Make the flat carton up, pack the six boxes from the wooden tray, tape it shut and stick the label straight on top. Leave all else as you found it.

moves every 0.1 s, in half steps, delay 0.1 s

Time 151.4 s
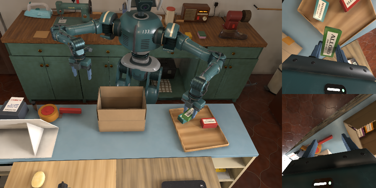C544 R428705492500600500596500472080e385669551 L571718443500600499576499435043e615672501

L376458527501442502500e445482453
L376460527501444502500e437480455
L376466527501448502500
L378474523501456502500
L379482520498466501500
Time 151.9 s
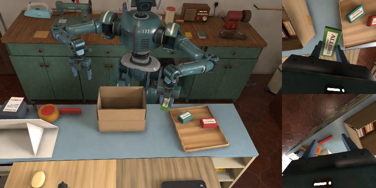C544 R428705492500600500596500472080e385669551 L542709449501600500597499474043e602668491

L380490517498476501500
L381496516500482500500e408492470
L383500515501484502500e408490477
L383502515499484503500e401492481
L386500513498486501500e399494488
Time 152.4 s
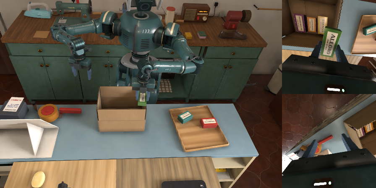C544 R428705492500600500596500472080e385668551 L511706453501600500600499496043e578666482

L396498514498488501500e408492496
L421500511500490500500
L450500507500492500500
L475500502
hold
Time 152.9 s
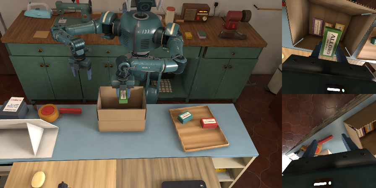C544 R428705492500600500596500472080e385669551 L486706456501600500600499508043e556665480

hold
hold
hold
L499508498
L499518496500502500500
L501540494
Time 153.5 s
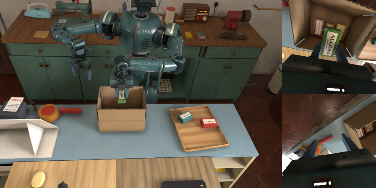C544 R428705492500600500596500472080e385669551 L486707456500600500600500508043e556665480

L501564494500502500500
L499588496500502500500
L499602496
L501608497e507548503
L502608499e502544503
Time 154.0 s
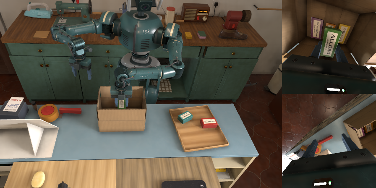C544 R428705492500600500596500472080e385669551 L486728455501600500600499506043e557677480

L500598500
L500586500
L500562500
L500542500
L500522500
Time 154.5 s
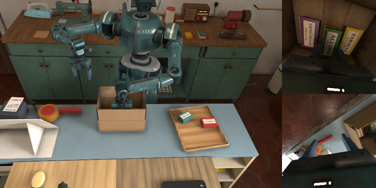C544 R428705492500600500596500472080e385669551 L486749455500600500600500506043e556685482

L498512501500500500514
L500504500500500500507
hold
hold
hold
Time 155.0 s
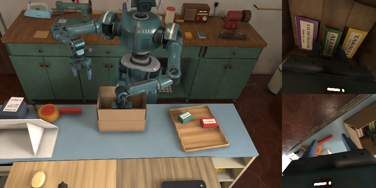C544 R428705492500600500596500472080e385669551 L486752455500600500600500506050e556687482

hold
L500490500
L500478500
L498454501
L498430501
L500406500e504450492
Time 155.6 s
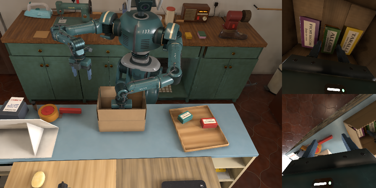C544 R428705492500600500596500472080e385669551 L486743455500600500600500506050e556683481

L500392500e503440493
L501384502
L506384501500502500522
L524402501500504500500
L549424501500508500500
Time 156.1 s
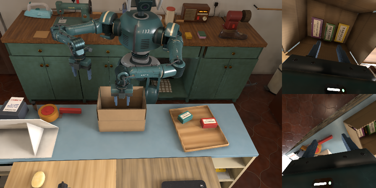C544 R428705492500600500596500472080e385668551 L488714455500600499600500504061e559669480

L585456501500512500500
L612480503502516499500e603494506
L629496503502518499500e622500518
L634500503502520499500
L635502501500522500500
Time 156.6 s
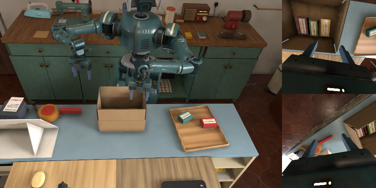C544 R428705492500600500596500472080e385669551 L513708456500600499600500492072e579667482

L634506503502526499500
L632512504502536499500
L626516503502544499500
L624518502501552497500e587504562
L623522500501556497500e579502565
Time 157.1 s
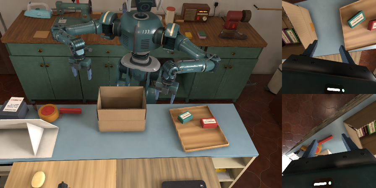C544 R428705492500600500596500472080e385669551 L547711457499600500592500462072e608670494

L623522500502558499500e571502568
L621522501502558499500
L621522501500558500500
L620522500499558498500
L620524500499558498500
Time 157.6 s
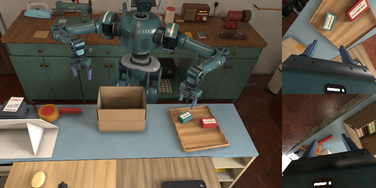C544 R428705492500600500596500472080e385669551 L582717457500600500557500418072e628671516

L615526500501556497500
L608536503502548499500
L597546501500538500500
L585556501500528500500
L572558500499522498500
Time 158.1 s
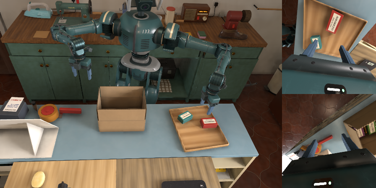C544 R428705492500600500596500472080e385669551 L607726457499600500523500403072e634671527

L553548501499514498500
L533530500499508498500
L516514499500504500500
L507504500
hold
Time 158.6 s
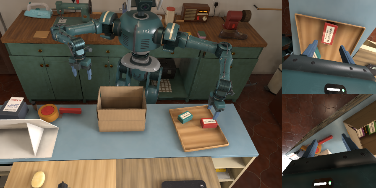C544 R428705492500600500596500472080e385669551 L617735458500600500513500401072e635672530

L500500500
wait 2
L500510500
L499524503
L499544503500502500500
L499558503
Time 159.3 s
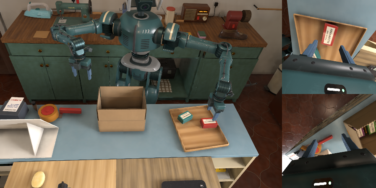C544 R428705492500600500596500472080e385669551 L617740458500600500513500401072e635672530

L499564503
L500560500
L500554500
L500546500499502498500
L500532500
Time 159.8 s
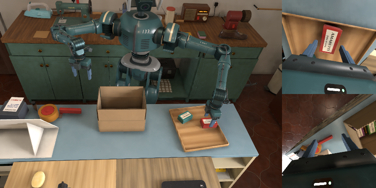C544 R428705492500600500596500472080e385669551 L617754458500600500512500401072e634674528

L500520500500500500500
L500510500
hold
hold
L500498500500500500468
hold
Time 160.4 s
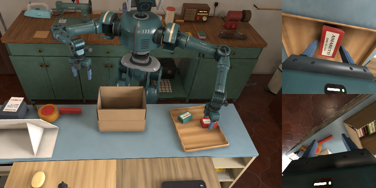C544 R428705492500600500596500472080e385669551 L617757458500600500512500401072e633675527

L500500500
hold
hold
hold
hold
hold
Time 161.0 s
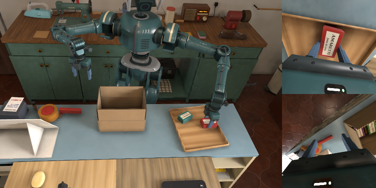C544 R428705492500600500596500472080e385669551 L617757458500600500512500401053e633675527

L500490500
L500474500
L496450501500498500500
L488434501500496500500
L468422499500488500500
L447420499500480500500
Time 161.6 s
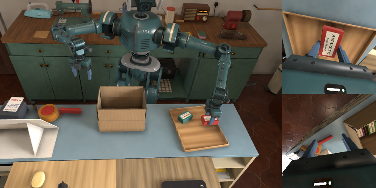C544 R428705492500600500596500472080e385669551 L615746458500600500514500401053e635673529

L424418498500472500500
L411420499500466500500
L401426499500458500500e483496461
L394436499501454502500e476494449
L385446497501450502500e467496440
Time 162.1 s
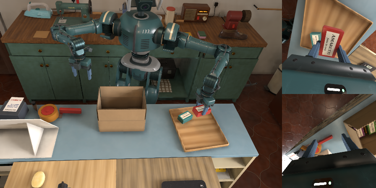C544 R428705492500600500596500472080e385668551 L594726458501600499543499410053e631672521

L381456497501444502500e460498433
L377458500500442500500e450498428
L377458500498442501500e444494427
L376458498499442503500e434490429
L378458497499442503500e428488430
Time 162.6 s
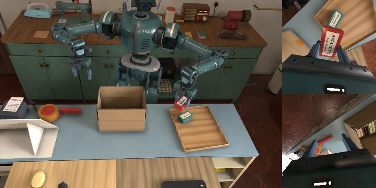C544 R428705492500600500596500472080e385668551 L562714457501600500581499442053e618670503

L378460497501442502500e416482431
L376464498500446500500
L378474497500458500500
L378484497498470501500
L378494497498480501500
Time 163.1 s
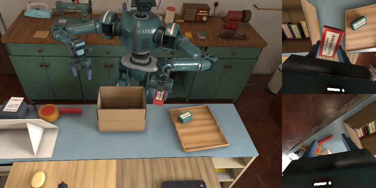C544 R428705492500600500596500472080e385668551 L530705456501600500599499483053e594667487

L378498497498486501500
L378500497499488503500e391490474
L378500497499488503500e394486484
L379500494498488501500
L380500496500488500500
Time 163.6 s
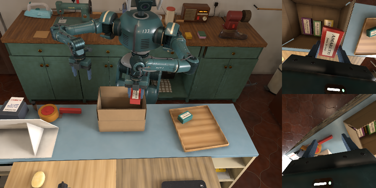C544 R428705492500600500596500472080e385669551 L498705455500600500600500496053e564664480

L382500496500490500500
L391500495498490501500
L418500496498492501500
L447500497
L476500497498498501500
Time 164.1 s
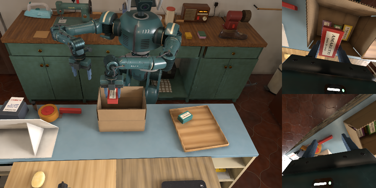C544 R428705492500600500596500472080e385669551 L473705455501600500600499505053e541663483

L492500498
L499500498
hold
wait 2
L500506500
L499516498
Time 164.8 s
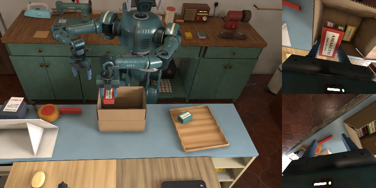C544 R428705492500600500596500472080e385669551 L469705454500600499600500506053e537663485

L499538498500498500500
L499560498e504522495
L499582498
L499596498
L500606500
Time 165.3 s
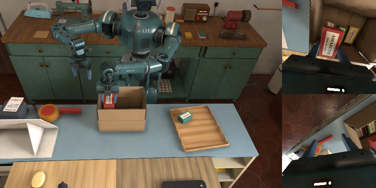C544 R428705492500600500596500472080e385668551 L469717454500600500600500507053e538668484

L501604497
L502594499
L500580500
L500558500
L500538500
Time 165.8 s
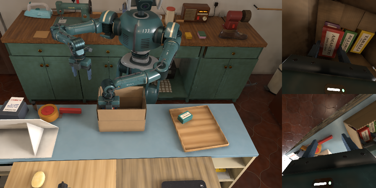C544 R428705492500600500596500472080e385668551 L469744454500600500600500507053e537683485

L500518500
L500510500500500500514
L500504500500500500507
hold
hold
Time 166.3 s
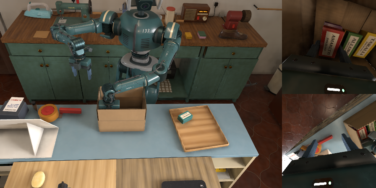C544 R428705492500600500596500472080e385668551 L469748454500600500600500506060e537685486

hold
hold
L500488500
L498476501e504484495
L498450501e504470492
L500424500e507460493
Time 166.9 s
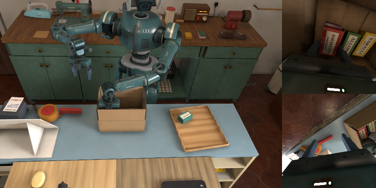C544 R428705492500600500596500472080e385669551 L469743454500600500600500506060e537682485

L500396500e504444492
L503386501
L508384502
L518392502500502500507
L551422505500506500500
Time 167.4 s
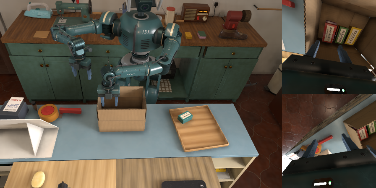C544 R428705492500600500596500472080e385669551 L471715454500600499600500506065e540667483

L587452507502510499500
L618480508502512499500e625494482
L633494508500514500500e634502488
L639502511502514499500e641506503
L640504513502516499500
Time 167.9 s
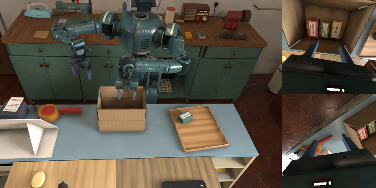C544 R428705492500600500596500472080e385669551 L496708456500600499600500496067e563666480

L640506513502516499500
L640502513502516499500
L638508512502522499500
L633514513502532499500
L629526513502542499500e604512563
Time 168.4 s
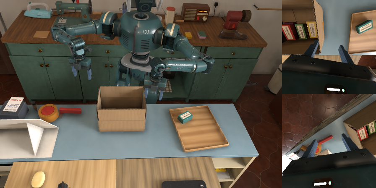C544 R428705492500600500596500472080e385669551 L532709460499600499598500479067e597668488

L623532512501552497500e593506568
L621536513501558497500
L619538513502560499500
L611544512502556499500
L601552512501548497500
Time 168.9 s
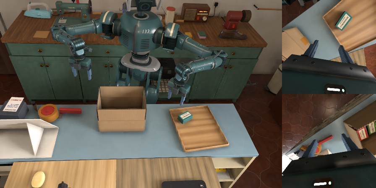C544 R428705492500600500596500472080e385669551 L567719463499600500574500432067e625672511

L586562510501536497500
L568570508500526500500
L547558505500518500500
L528540503500510500500
L514520500499504498500
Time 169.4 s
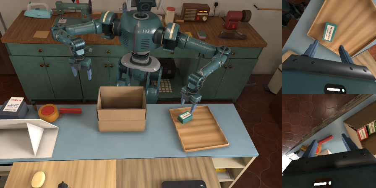C544 R428705492500600500596500472080e385668551 L582733465500600500557500418067e632673522

hold
hold
hold
L500510500
L498524501500502500500
L498544504
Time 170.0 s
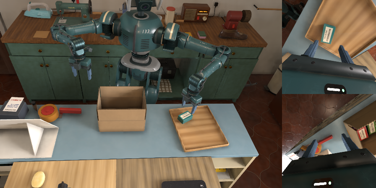C544 R428705492500600500596500472080e385668551 L583736466500600500556500417067e632673523

L496558505500504500500
L498564504
L498560501500502500500
L498554501
L498546501
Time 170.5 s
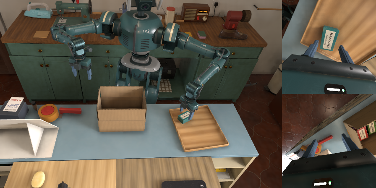C544 R428705492500600500596500472080e385668551 L582752466500600500554500416067e630677521

L500532500
L500520500
L500510500
hold
hold
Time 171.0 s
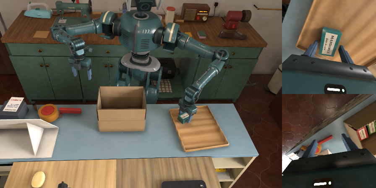C544 R428705492500600500596500472080e385668551 L582757467500600500554500416067e630678520

L500498500500500500468
hold
hold
hold
hold
hold
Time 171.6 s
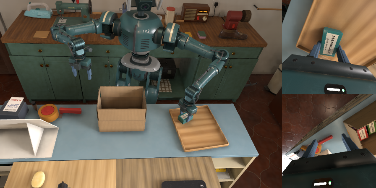C544 R428705492500600500596500472080e385668551 L582757467500600500554500416050e630678520

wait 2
L500490500
L500474500
L497452499
L490434499500498500500
L470420498500490500500
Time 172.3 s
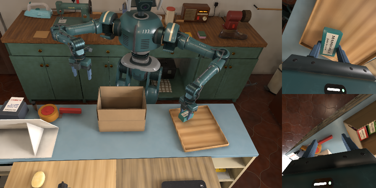C544 R428705492500600500596500472080e385668551 L581748466500600500555500416049e631676521

L448414494500484500500e487486473
L430412492500478500500
L421414490500472500500
L415420491501464502500
L414426490501458502500
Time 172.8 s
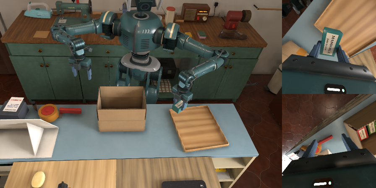C544 R428705492500600500596500472080e385668551 L564726464500600500572500431049e624673510

L416434489500450500500
L416438489500444500500
L416440489499442503500
L416444489498444501500e432474449
L411452489500450500500e426472450
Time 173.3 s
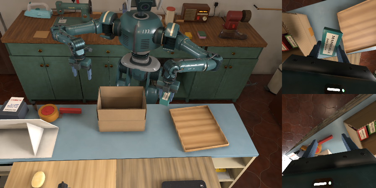C544 R428705492500600500596500472080e385668551 L544711461500600500595500468049e611671497

L404464489500456500500
L396478488499466503500
L390490486498476501500
L390498486500484500500
L396500488500486500500
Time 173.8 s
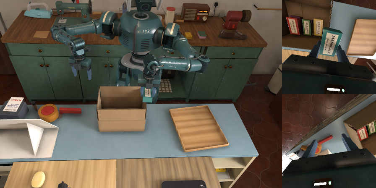C544 R428705492500600500596500472080e385669551 L515704458501600500600499501049e583665483

L421500490498488501500
L451500494
L476500497499498503500
hold
hold
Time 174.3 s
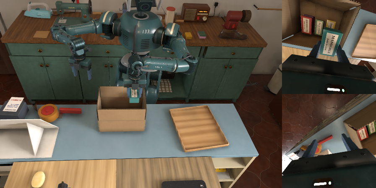C544 R428705492500600500596500472080e385669551 L502704456500600500600500506049e572665481

L500500500500500500500
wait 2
L501506502e503494501
L502514503
L503532505500498500500
L503554508
